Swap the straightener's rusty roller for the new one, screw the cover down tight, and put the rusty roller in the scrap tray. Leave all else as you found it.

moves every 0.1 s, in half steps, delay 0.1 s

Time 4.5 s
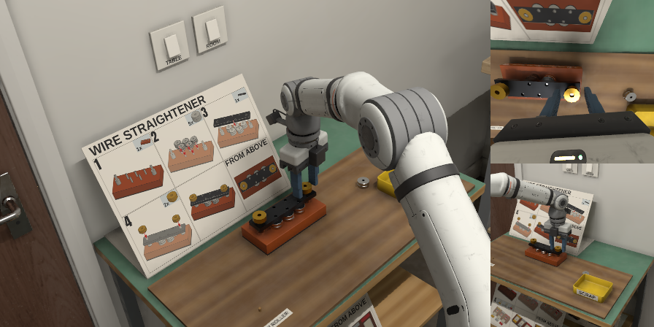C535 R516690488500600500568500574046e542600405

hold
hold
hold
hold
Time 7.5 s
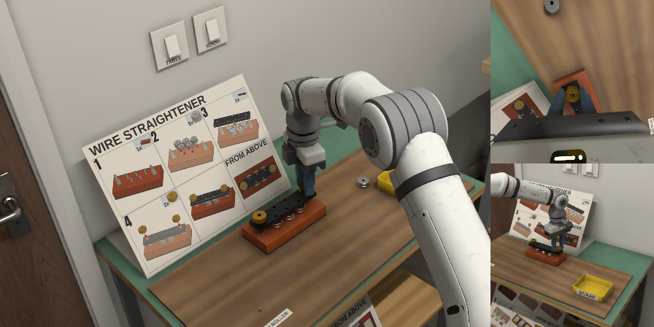C535 R516689488500600500544500410029e543600405

R500500500502390500500
R500500500502396500510
R500500500500434500508
R500500500500476500500
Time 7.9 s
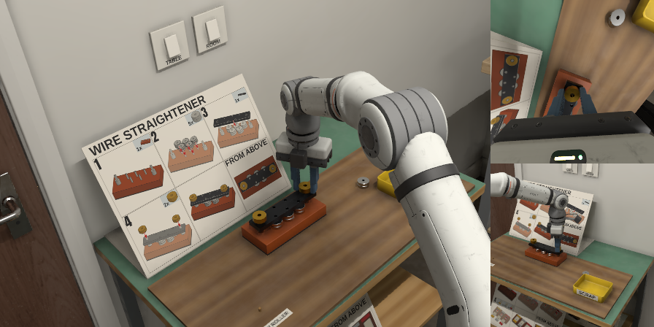C535 R516689488500600500595500468029e542600405

hold
R500498500502508500500
R500500500500544500500
R500500500500584502500
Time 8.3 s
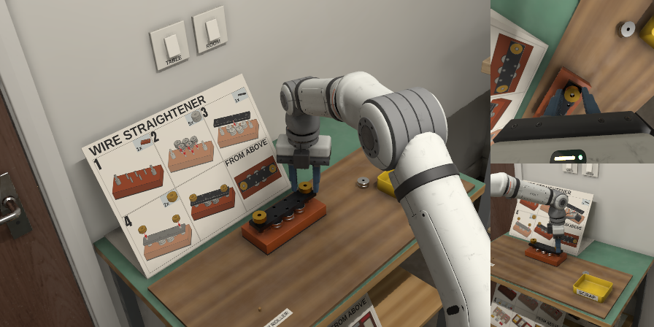C535 R516689488500600500597500477037e542600405

R502500500500606502500
R502498500500610500500
R500498500500610500500
R498500500500610500500
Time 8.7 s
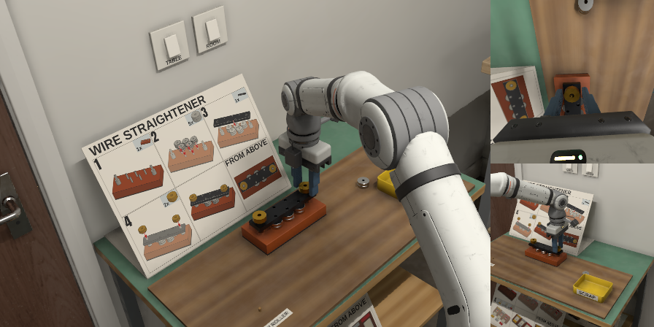C535 R516689488500600500560500420037e543600404

R500500500498610500500
R500500500498610500500
R500500500500610500500
R500500498500610500500
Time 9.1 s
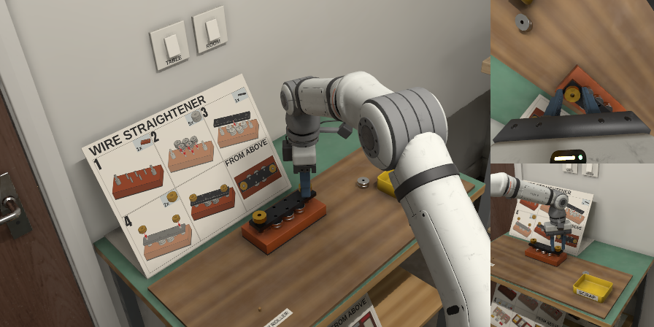C535 R516689488500600500483500401037e542600405

R500500500500610502500
R502500500500610502500
R502498500500610500500
R500498500500610500500
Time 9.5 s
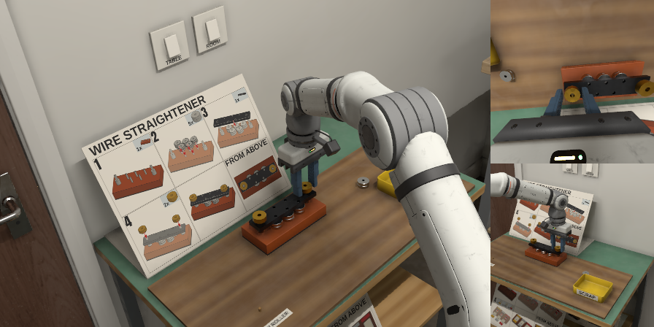C535 R516690488500600500417500444037e543600404

R498500500500610500500
R500500500498610502500
R500500500498610502500
R502500500500610500500
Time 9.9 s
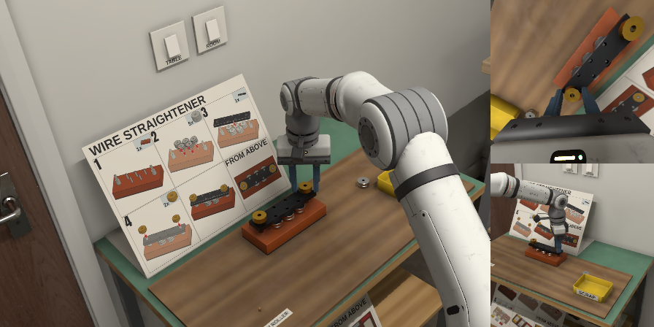C535 R516689488500600500402500521037e543600405

R500500500500610500500
R500498500500610500500
R500500500500610500500
R500500498500608500500
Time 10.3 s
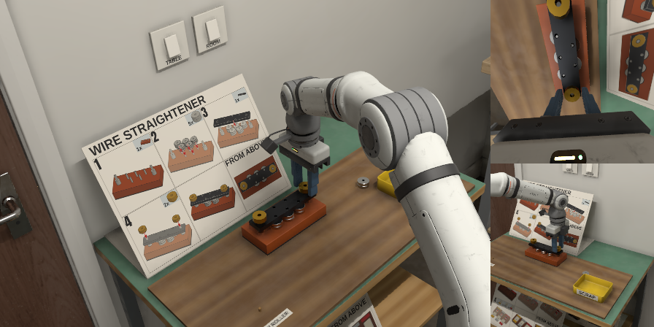C535 R516689488500600500448500585037e543600405

R500500498500608502500
R500500500500610502500
R500500500500610500500
R500498500500602500500
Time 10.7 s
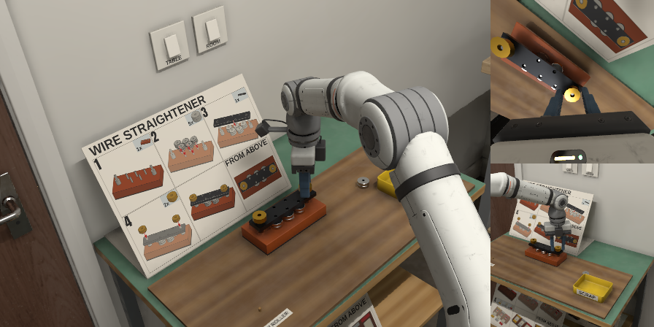C535 R516689488500600500525500597037e543600404

R500498500500566500500
hold
R500500500500504500500
R500500500
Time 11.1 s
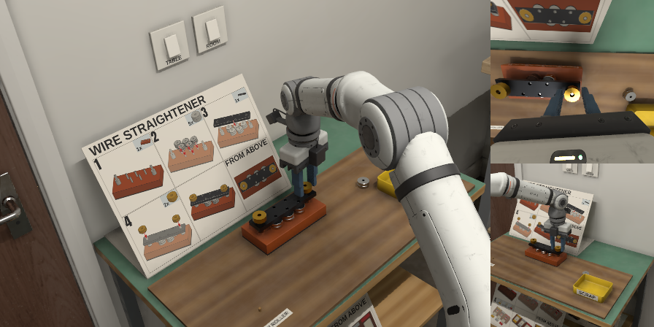C535 R516689488500600500568500574037e543600404

R500500500500500500485
hold
hold
hold
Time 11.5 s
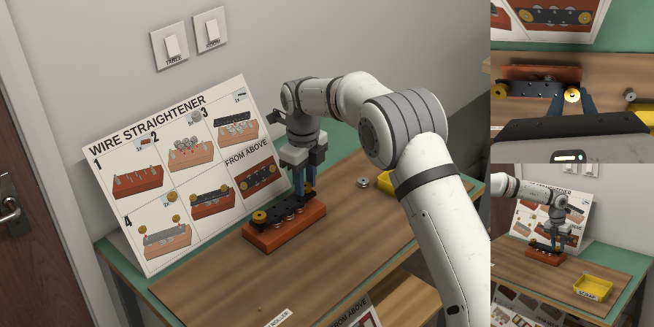C535 R516689488500600500568500573029e542600405

R502500500500492500500
R502500500500454500500
R502500500500414500500
R502500500500394500490
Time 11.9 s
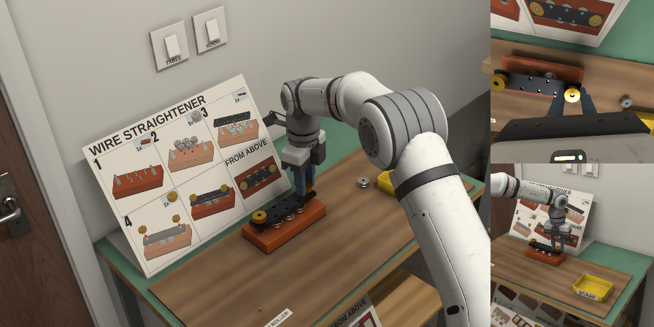C535 R516689488500600500550500587029e543600405

R500500500500392500500
R500500500500390500500
R500500500502390500500
R500500500502390500500
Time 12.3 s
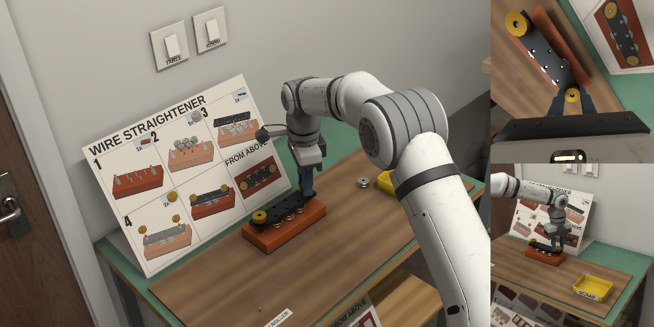C535 R516689488500600500473500596028e543600405

R500500500502390500500
R500500500502390500500
R500500500502390500500
R500500500502390500500
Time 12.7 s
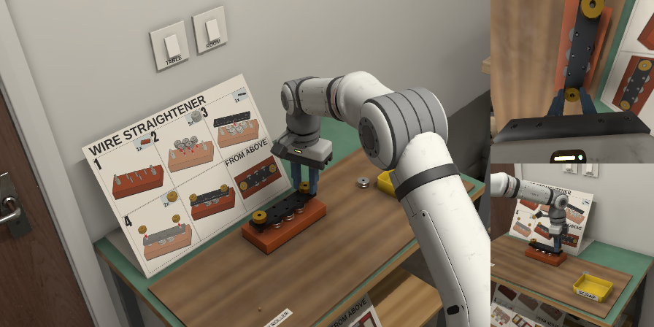C535 R516689488500600500412500547028e543600405

R500500500502390500500
R500498500500390500500
R500498500500390500500
R500500500500390500500
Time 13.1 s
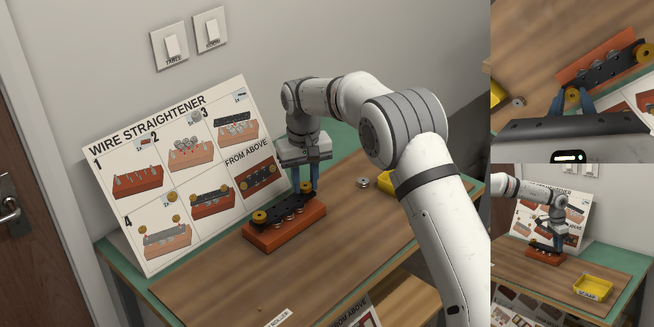C535 R516689488500600500405500469028e543600405

R500500500502390500500
R502500500502390500500
R502500500502390500500
R502500500502390498500
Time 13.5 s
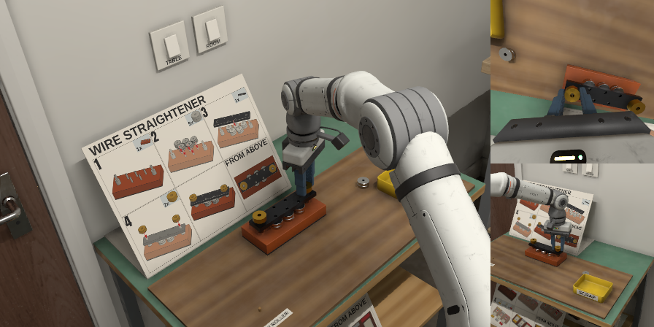C535 R516689488499600500457500410028e543600405

R502500500502390498500
R502498500502390498500
R502498500502390498500
R502498500502390500500
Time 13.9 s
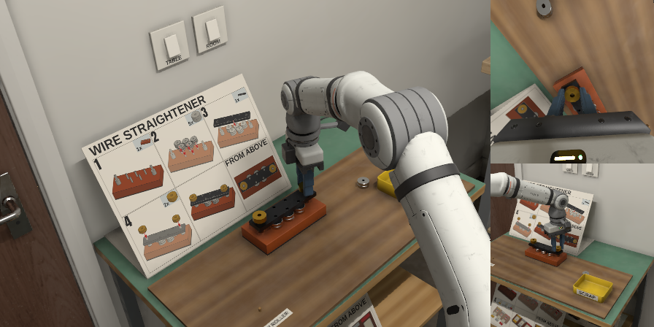C535 R516689488500600500535500406028e543600405

R502498500502390500500
R500498500502390500500
R500500500502398500510
R500500500502434500509
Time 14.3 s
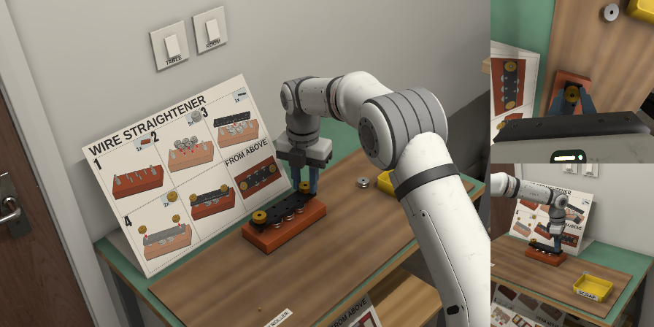C535 R516689488500600499592500460028e543600405

hold
R500498500500496500500
R500498500500508500500
R500500500500546500500
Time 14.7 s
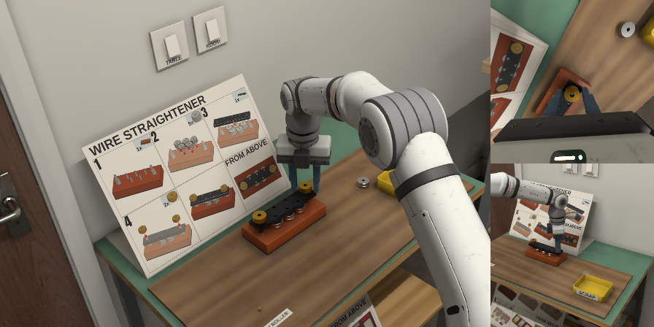C535 R516689488500600500598500478037e542600405

R500500500500586500500
R500500500500606500500
R500500500500608500500
R500500500500610502500
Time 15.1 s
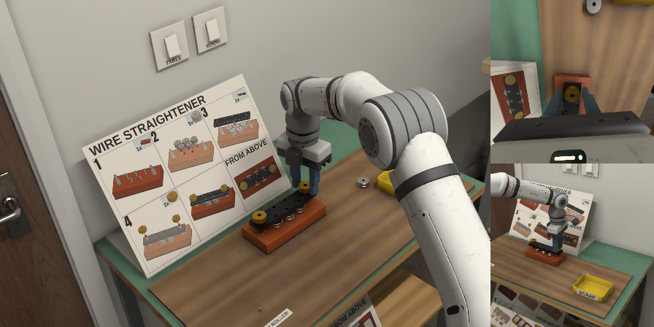C535 R516689488500600500567500426037e542600405

R500500500500610502500
R502498500500610500500
R500498500500610500500
R500498500500610500500
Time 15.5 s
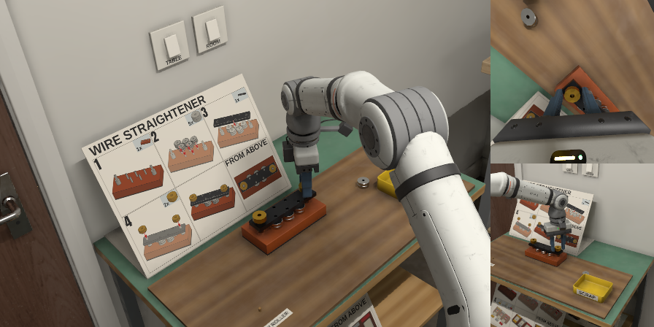C535 R516689488500600500493500400037e543600404

R500500500498610500500
R500500500498610500500
R500500500500610500500
R500500500500610500500
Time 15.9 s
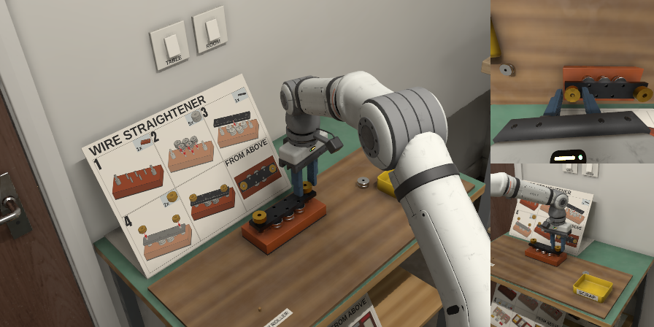C535 R516689488500600500423500436037e542600405

R500500500500610502500
R500500500500610502500
R502498498500608500500
R500500498500608500500
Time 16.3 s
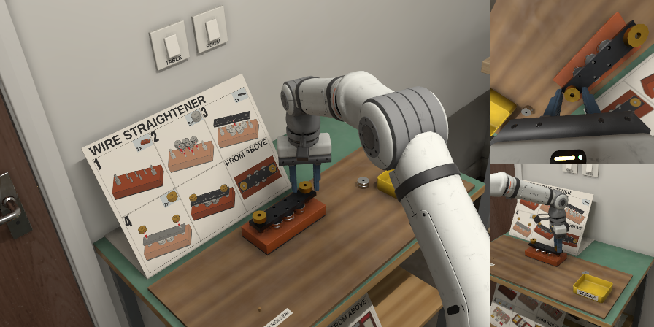C535 R516689488500600500401500511037e543600404

R500500500500610500500
R500500500500610502500
R500498500500610502500
R500498500500610500500
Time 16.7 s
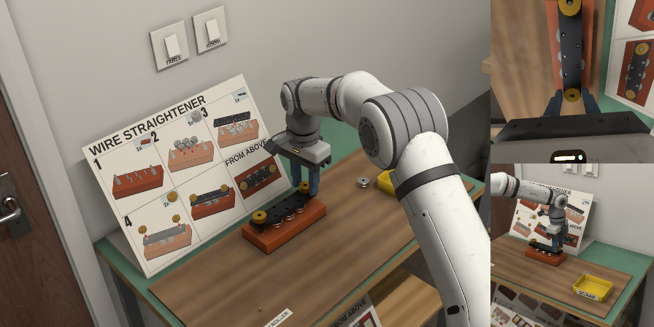C535 R516689488500600500439500579037e543600404

R500500500500610500500
R500500500500610500500
R500500500500610502500
R500500500500610502500
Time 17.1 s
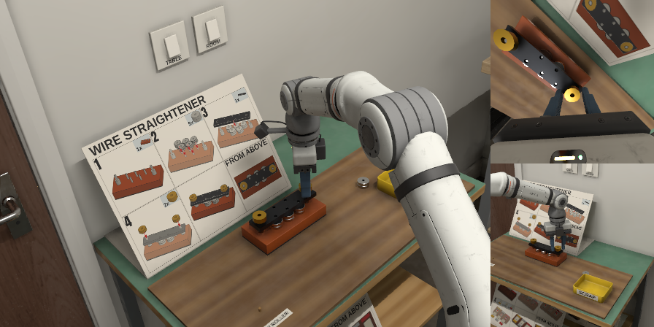C535 R516689488500600500515500599037e542600404

R500500500500602500500
R500498500500564500500
R500500500500524500500
hold
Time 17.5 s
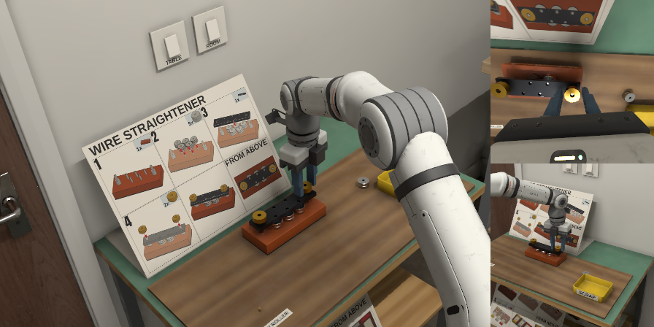C535 R516689488500600500567500574037e542600404

hold
R500500500500500500485
hold
hold
hold
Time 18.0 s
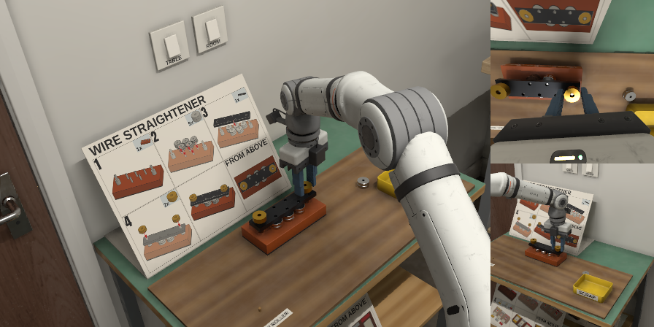C535 R516689488500600500568500573029e542600404

hold
hold
R500498500500492500500
R500498500500456500490
R500498500500414500500
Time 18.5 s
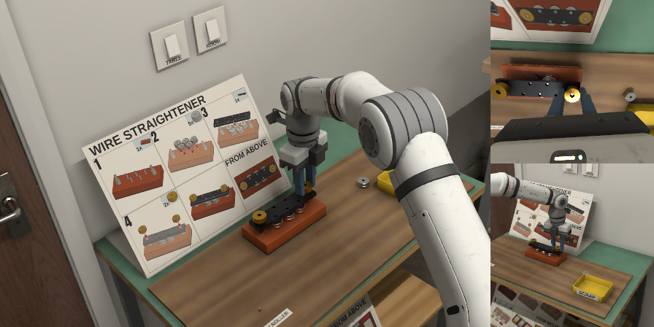C535 R516689488500600500566500575028e542600404

R500498500500394500500
R500498500500390500500
R500498500500390500500
R500498500500390500500
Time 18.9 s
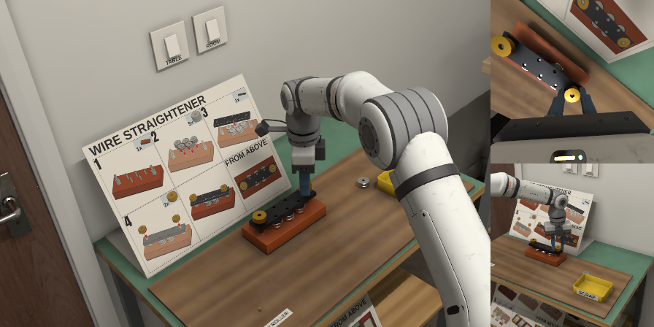C535 R516689488500600500503500600028e543600405

R500498500502390500500
R500498500502390500500
R500498500500390500500
R500498500502390500500
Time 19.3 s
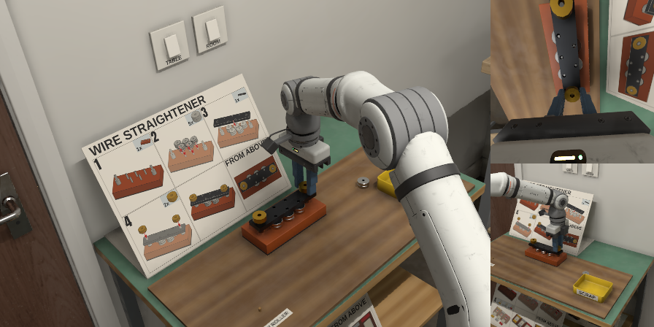C535 R516689488500600500430500571028e543600404

R500498500502390500500
R500498500500390500500
R500498500500390500500
R500498500502390500500
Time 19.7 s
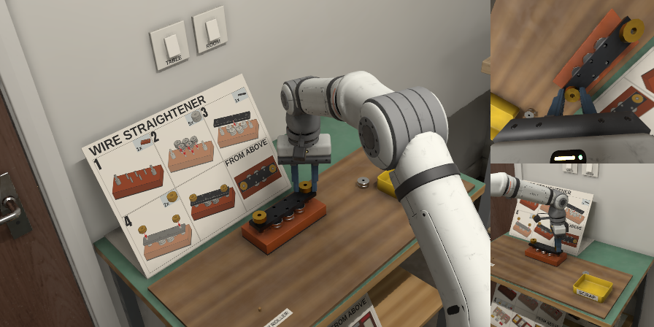C535 R516689488500600500400500499028e543600405

R500498500502390500500
R500498500502390500500
R500498500502390500500
R500498500502390500500
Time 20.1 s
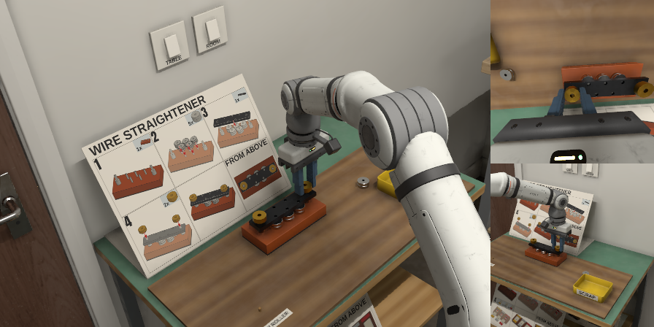C535 R516689488500600500432500427028e543600405

R500498500502390500500
R500498500502390500500
R500498500502390500500
R500498500502390500500
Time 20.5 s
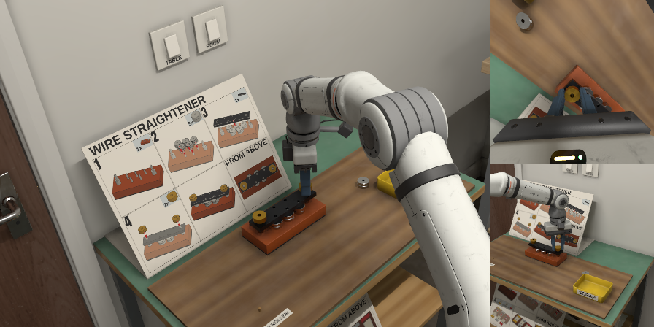C535 R516689488500600499506499400028e543600405

R500498500502390500500
R500498500502390500500
R500498500502390500500
R500498500502398500510
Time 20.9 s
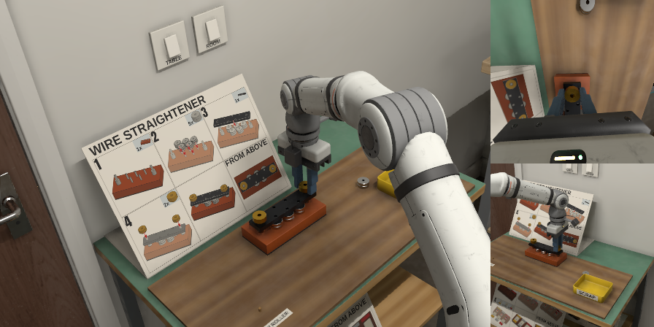C535 R516689488500600499576499435028e542600405

R500498500502436500509
R500498500502476502500
hold
R502500500500508500500
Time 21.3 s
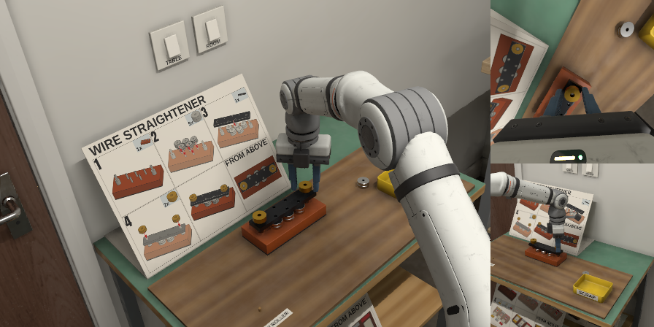C535 R516689488500600500598500478037e542600404

R500500500500544500500
R500500500500584500500
R500500500500606500500
R500500500498610500500
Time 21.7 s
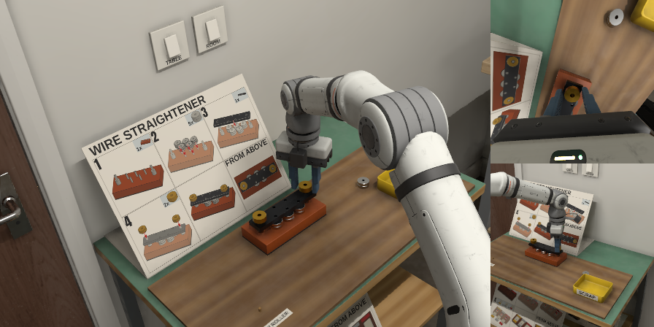C535 R516689488500600500586500450037e543600404

R500500500498610500500
R500500500500610500500
R500500500500610500500
R500500498500610500500
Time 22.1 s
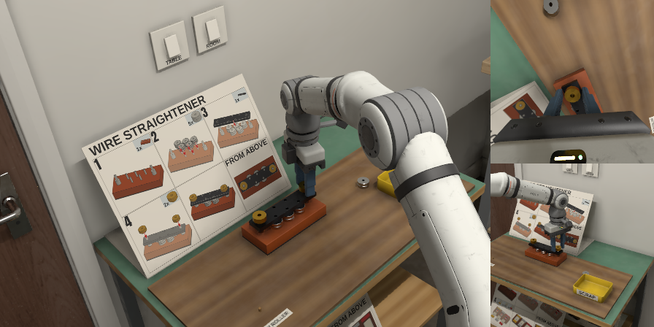C535 R516689488500600500523500403037e542600405

R502500500500610500500
R500498500500610500500
R500498500500610502500
R500500500500610502500
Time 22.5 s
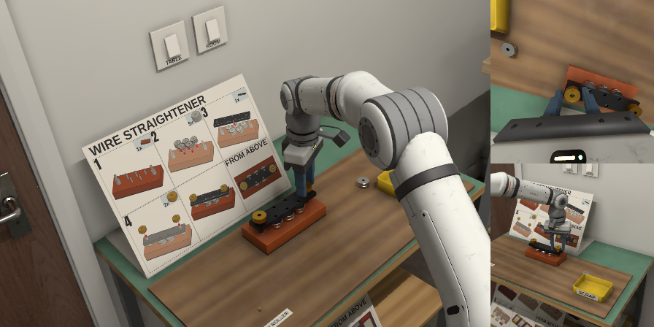C535 R516689488500600500446500416037e542600404

R502500500500610500500
R500500500500610500500
R500500500500610500500
R500498500500610502500
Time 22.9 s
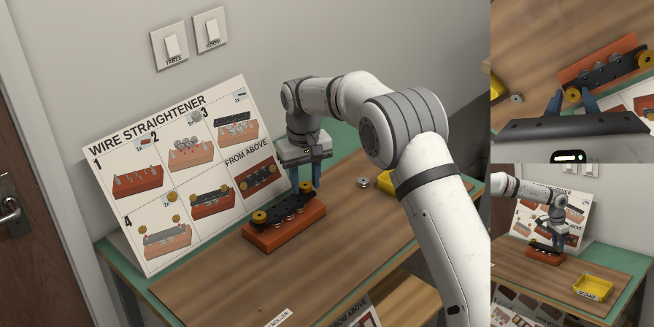C535 R516689488500600500402500481037e543600404

R500498500498610502500
R500500500498610500500
R500500500500608500500
R500500498500608500500
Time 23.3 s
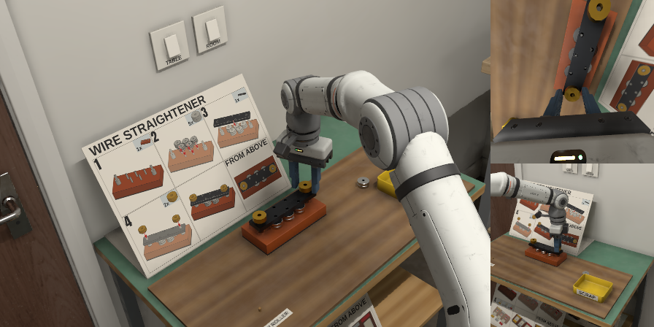C535 R516689488500600500418500558037e543600405

R500498498500610500500
R500500500500610500500
R500500500500610502500
R500500500500610502500
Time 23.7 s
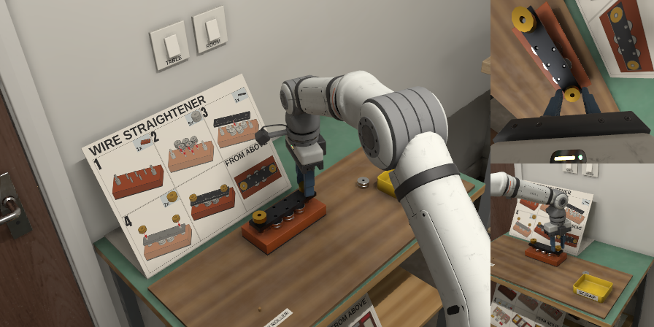C535 R516689488500600500485500599037e542600404

R500500500500610500500
R500500500500602500500
R500500500500566500500
hold
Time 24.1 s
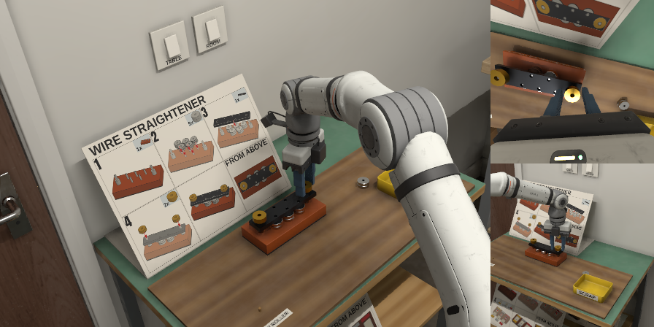C535 R516689488500600500559500581037e543600404

hold
hold
R500498500500500500485
hold
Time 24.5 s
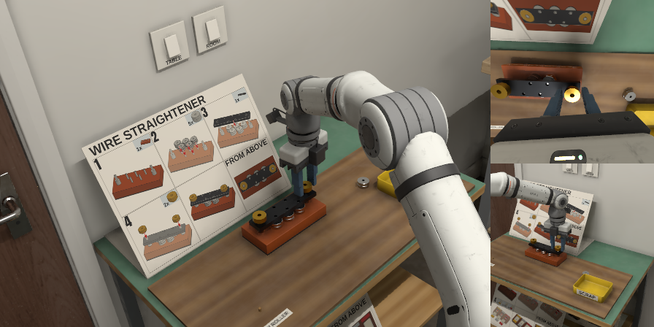C535 R516689488500600500568500574037e543600404

R500500500
hold
hold
hold
R502500500500476500500
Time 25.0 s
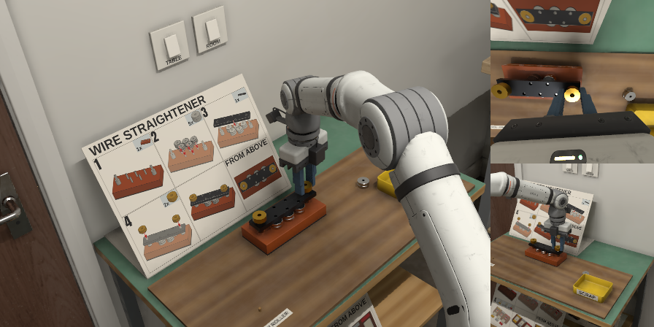C535 R516689488500600500568500573029e543600404

R502500500500432500490
R502500500500402500500
R502500500500392500500
R502500500502390500500
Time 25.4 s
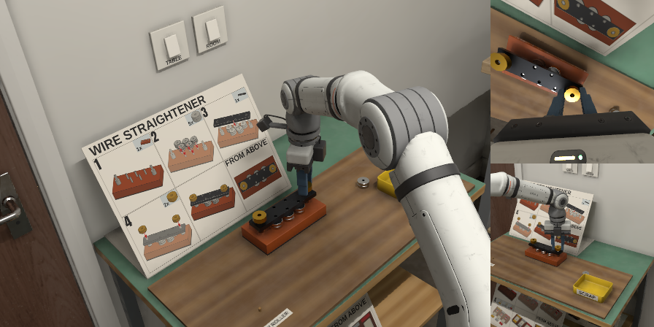C535 R516689488500600500523500597029e543600404

R502500500502390500500
R502500500500390498500
R502500500500390498500
R502500500502390500500
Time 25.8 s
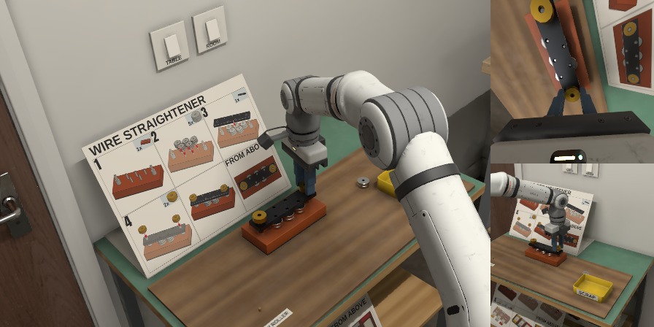C535 R516689488500600500446500584029e543600404

R502500500500390500500
R500500500500390500500
R500500500502390500500
R500500500502390500500
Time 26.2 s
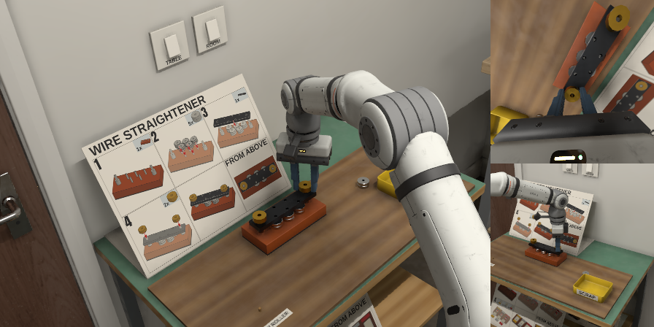C535 R516689488500600500402500519029e543600404

R500500500500390498500
R500500500500390498500
R500500500500390500500
R500500500502390500500
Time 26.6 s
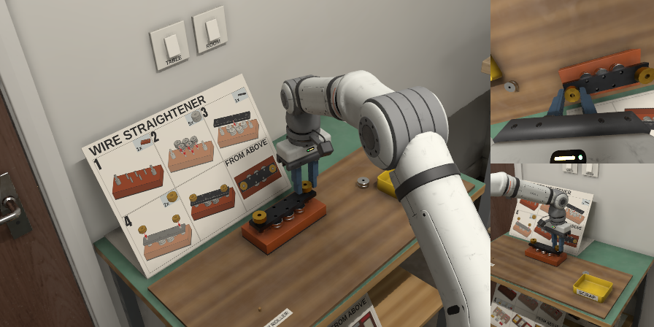C535 R516689488500600500418500442029e543600404

R500500500502390500500
R500500500502390500500
R500500500502390500500
R500500500502390500500
